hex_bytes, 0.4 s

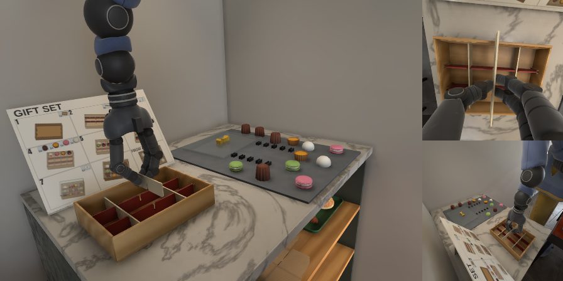R -191 267 580, 4 100 2, 69 -4 72, 0, tips 0 -8 176, 15 11 177, -15 11 178. Base. Camera 1225, -2 30 95, 100 6 0

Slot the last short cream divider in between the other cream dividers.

75D80885A7ED8207E4FFF800800800800800800800800800800800800
